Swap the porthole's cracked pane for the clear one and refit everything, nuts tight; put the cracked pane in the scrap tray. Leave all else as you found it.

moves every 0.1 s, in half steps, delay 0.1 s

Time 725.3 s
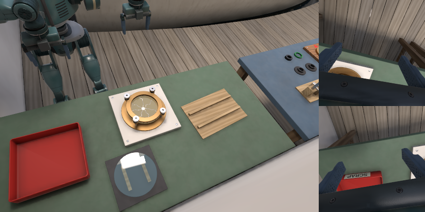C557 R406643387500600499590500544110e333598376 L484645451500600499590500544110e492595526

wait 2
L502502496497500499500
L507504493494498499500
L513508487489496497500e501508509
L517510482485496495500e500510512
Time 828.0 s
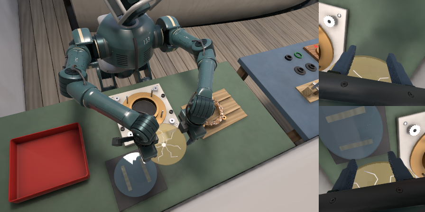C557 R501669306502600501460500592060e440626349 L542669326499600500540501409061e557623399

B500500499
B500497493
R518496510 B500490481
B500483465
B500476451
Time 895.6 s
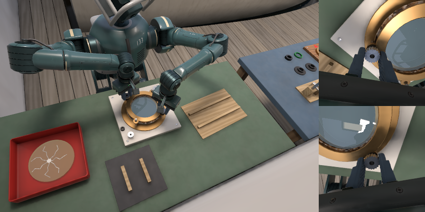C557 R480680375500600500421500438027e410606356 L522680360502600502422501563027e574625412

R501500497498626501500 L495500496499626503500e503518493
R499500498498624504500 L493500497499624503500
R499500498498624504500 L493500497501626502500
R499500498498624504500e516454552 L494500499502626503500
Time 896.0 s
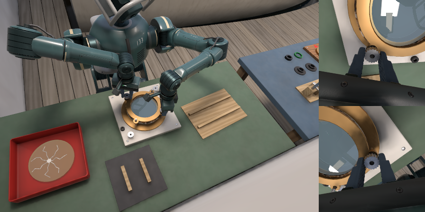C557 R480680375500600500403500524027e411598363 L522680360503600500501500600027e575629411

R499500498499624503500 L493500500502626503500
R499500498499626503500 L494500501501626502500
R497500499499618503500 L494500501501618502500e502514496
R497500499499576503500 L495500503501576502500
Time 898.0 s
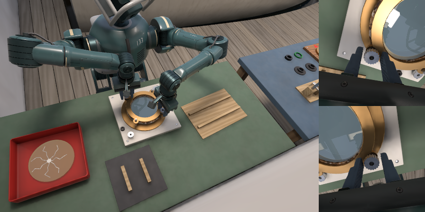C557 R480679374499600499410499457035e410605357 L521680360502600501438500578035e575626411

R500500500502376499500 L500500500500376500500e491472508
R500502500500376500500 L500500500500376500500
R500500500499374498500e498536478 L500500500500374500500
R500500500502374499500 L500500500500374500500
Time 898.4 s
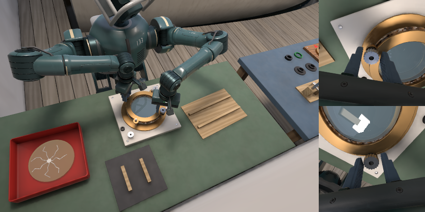C557 R480680374500600499476499403035e410613351 L521680360501600501400501501035e573621413

R500500500502374499500e500534481 L500500500499374498500
R500502500502374499500 L500500500500374500500
R500500500500374500500 L500500500500374500500e482466509
R500500500500374500500 L500500500500374500500
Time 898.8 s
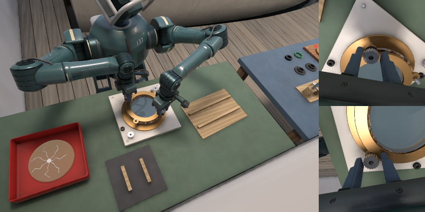C557 R479680374501600500561499421035e410620347 L521680360501600501436501423035e571615414

R500500500500374500500e503530486 L499500498500374500500
R500502500502376499500 L500500500500376500500
R500500500502374499500e505528490 L500500500500374500500
R500500500500382500500 L500500500500382500500e470462512
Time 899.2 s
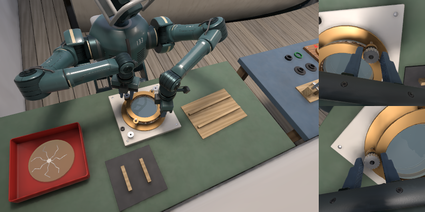C557 R479680374501600500600499498035e411627344 L521680360501600501520501402035e567609416

R500500500500422500500 L500500500500424500500
L500498500500470500500
hold
R500500500500500500500
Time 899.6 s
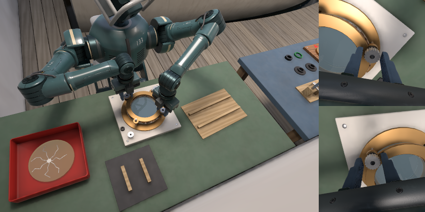C557 R479680374500600501586500552035e412631343 L521680360501600501569500428035e562604418

hold
hold
R500500500500528500465 L500500500500526500465
R500500500500558500500 L500500500500556500500
R500500500500590500500 L500502500500590500500
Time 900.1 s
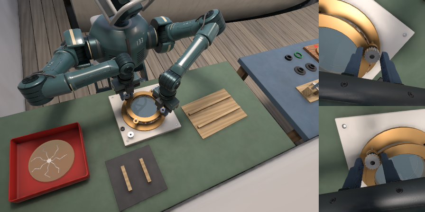C557 R479680374500600501589499546033e412631343 L521680360501600501565500424031e563604417

R499500498498612501500e493468511 L502500499500612500500
R499500498498624501500 L502500499500624500500
R499500498498626501500 L502500499500624500500
R499500498501626502500e496464517 L501500497500626500500
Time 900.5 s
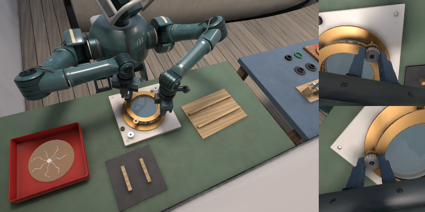C557 R480680375501600500597499475026e410625345 L521680360501600501497501400026e567610416

R499500498501626502500 L502500496500626500500
R499498498499628503500 L502500496500626500500
R499498498499626503500e501462521 L501500494498626501500e512524493
R501498497499626503500 L501500494498628501500
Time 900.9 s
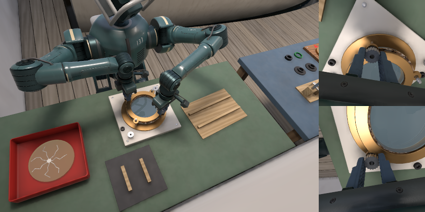C557 R479680375501600500541499409026e410619348 L521680360501600502420502439026e571617414

R501498497498626501500 L500500496498626501500
R501498497498626501500e502458527 L499500494498624501500
R501498497498628501500 L499500494498626501500
R501498497498628501500 L497500495499628503500
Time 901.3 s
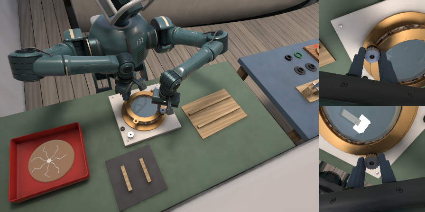C557 R479680375500600500455500411026e410611352 L522680360502600502403501524026e574622412

R501498497498626501500e507456534 L497500495499626503500e505520492
R501498497499626503500 L497500495499626503500
R499498498499626503500 L495500496499626503500
R499498498498628504500 L496500498499628503500
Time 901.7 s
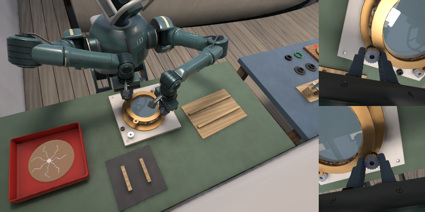C557 R480680375500600500402500479026e410603358 L522680360502600501458500591026e575627411

R499498498498622504500e512454546 L496500498498620501500
R499498498499582503500 L496500498500580500500
L499500498500536500500
R499498498500508500500
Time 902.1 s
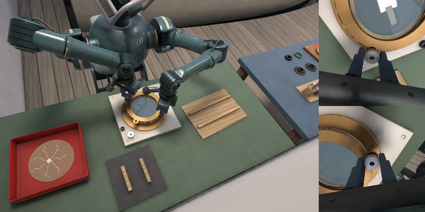C557 R480680374499600500415500553027e412595366 L521680360502600501532499595027e576631410

hold
hold
R500500500499538503500 L499500498500538500500
R500500500499576503500 L499500498500576500500e501508497
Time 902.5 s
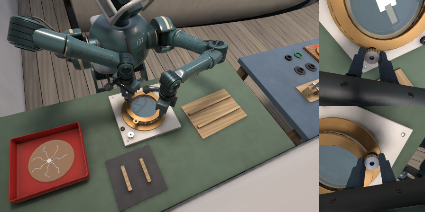C557 R480680374500600500417500556026e412595366 L521680360502600501536499593027e576631410

R500500500501594502500 L499500498500594500500
R500500500500590500500 L499500498500588500500
R500500500500578500500 L499500498500580500500
R500500500500564500500 L499500498499566503500
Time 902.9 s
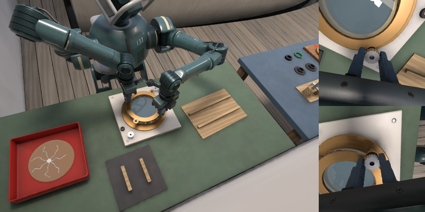C557 R479680374499600501460499592027e414590373 L522680360502600501580498560027e576633409

R499500498500542500500e510484527 L497500499501540502500
L498500501500518500500
hold
hold
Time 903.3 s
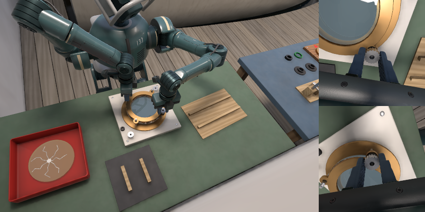C557 R479680375500600501489499599027e416586378 L522680359501600501594498534026e576635409

R502500499500502500510 L498500501500502500510
R502500499500500500508 L498498501500502500509
R502498499
hold
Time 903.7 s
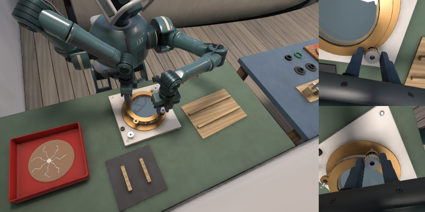C557 R480680374500600500489500599035e416586378 L521680360501600500594499533035e576635409

R498498501 L500498500
R497488499 L500488500500498500500
R496476498500494500500 L503476501500492500500
R491468489500470500500 L510468508500472500500e503476512
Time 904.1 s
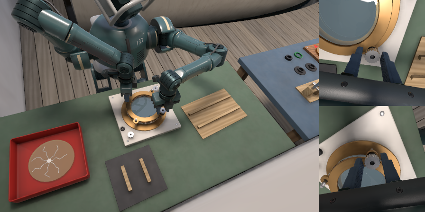C557 R479679374500600501489499599035e415586378 L521679360501600500594499533035e576635409

R480470479500442500500 L519470519500448500500e513474525
R471480469502414499500 L528480530500420500500e522478536
R464492461502396499500e439556436 L534492535502400499500e528484541
R462500458500386500500e441568431 L536498539502390499500e530486545
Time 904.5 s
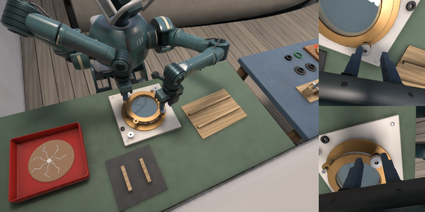C557 R476673371500600501453499588035e407590373 L525673363502600500577499563035e579630413

R465500458500384500500 L536500539500388500500e530488548
R480500463500384500500 L528500537500386500500e523484545
R495500465500384500500 L514500534500386500500e515482535
R504500469500382500500 L500500531500386500500e503478524
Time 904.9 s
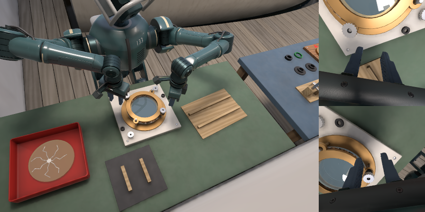C557 R469673362499600500404499527035e396603362 L532673371502600500510499600035e584627423

R509500469500384500500 L493500526500386500500e500478519
R512500469499382498500 L489498524500386500500e496476517
R514500470501384497500 L489498524500388500500e496476517
R513500471502382499500 L487500525501386502500e496476517
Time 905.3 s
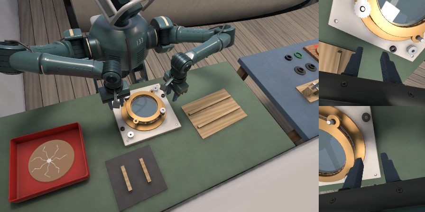C557 R470673356499600499415499447035e396611355 L531673377502600500434501576035e585623428

R513500471500384500500 L489500524501386502500e494472518
R513500471500384500500 L490500525500388500500
R513500471499384498500 L487498525500386500500
R513500471500382500500e509524485 L487498525500386500500
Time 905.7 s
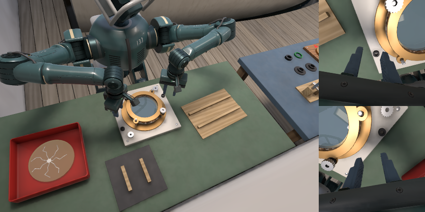C557 R473673349500600499482499402035e398618350 L529673382501600501400501505035e584617432

R513500471500384500500e511512491 L489500524502386499500
R513500471502382499500e512510493 L487500525500386500500
R511504472502384499500 L487500525500386500500e485464526
R509522476499384498500 L489500524500386500500e484464527
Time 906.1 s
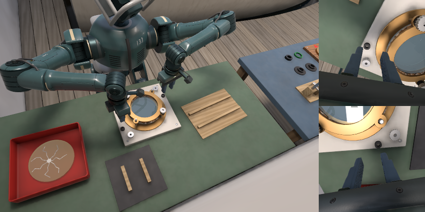C557 R475673343500600500560500420035e401621348 L526673387501600501428501431035e582611435

R508540483499390498500 L489504524501386502500e481464523
R504546491500412500500 L491522520501390502500e482470516
R501540497500440500500 L494538513500396500500
R500526500500470500500 L497544507500416500500
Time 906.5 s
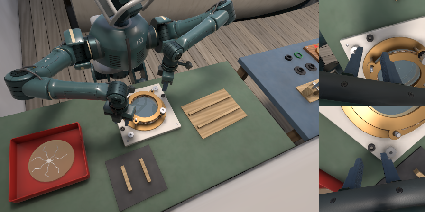C557 R477679340501600500598500483035e402628345 L524675392501600501500501400035e578604440

R500510500500490500500 L498536501500442500500
L502522499500470500500
hold
hold
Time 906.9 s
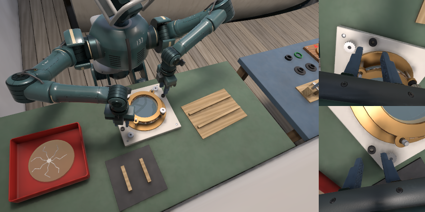C557 R477683339500600500600500497035e402630344 L524682393501600501544500410035e575602439

hold
R500508500500500500496 L500510500500500500496
R500520500 L500522500
R498536501 L503538501
R498544501 L506548501
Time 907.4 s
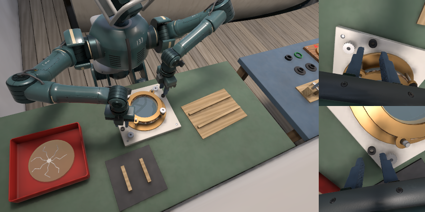C557 R477685340500600500600500496031e402631344 L524685393501600501544500410031e576602438

R500544500 L506548501
R500536500 L502538499
R500524500 L502524499
R500514500 L500514500
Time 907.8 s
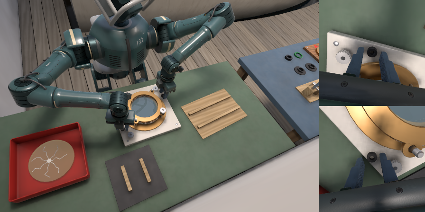C557 R477693340500600500600500496031e402635343 L524694393501600501544500410031e576604434

L500506500
R500502500
L500502500
hold
R500500500500500500481 L500502500500500500481
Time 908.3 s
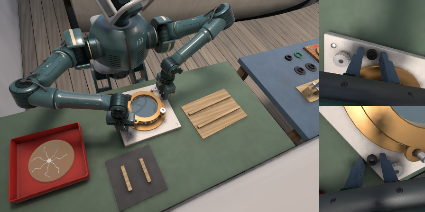C557 R477695340500600500600500496031e402636343 L525695393501600501544500410031e576605433

R500498500
hold
hold
R500498500 L499500498
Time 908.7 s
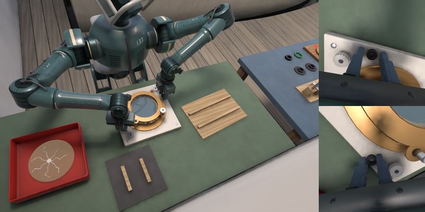C557 R477695340500600500600500496018e402636343 L525695393501600501544500410031e576605433

R500492500 L499494498
R500484500500500500492 L499484498
R500460500 L500460500
R502436499 L500436500
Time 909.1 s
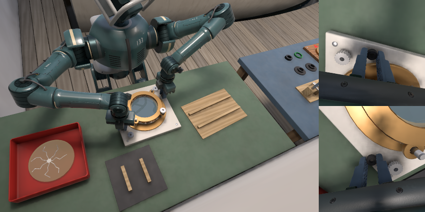C557 R477692340500600500600500496018e402635343 L524693393501600501544500410019e576605434

R507418503500492500500e506462510 L494418499500496500490
R516414507500482500500e518458510 L485412498500490500500
R539426513500456500500 L458424493500478500500e454452512
R559448520502434499500 L436446488501466502500e399418508
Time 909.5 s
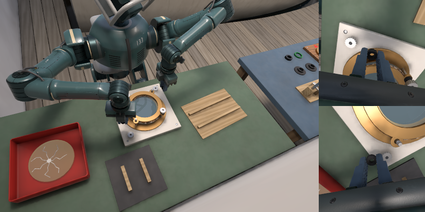C557 R479676340501600500600499505018e404628345 L522676392501600500548500412019e575601440

R561474523502430499500 L431470484500462500500e369408513
R552488519500440500500 L443486484498466501500e374426517
R531500512499464498500 L467500492498480501500e424464510
R514504503500484500500 L488504496e471488502
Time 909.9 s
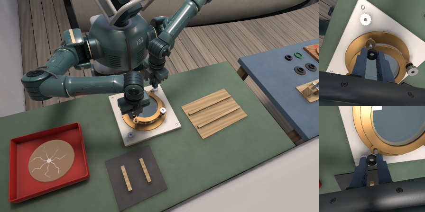C557 R491670345500600501587500549018e416626344 L510671389502600501568499427019e552584442

L497504499
R502502499500500500500
R500502500
hold
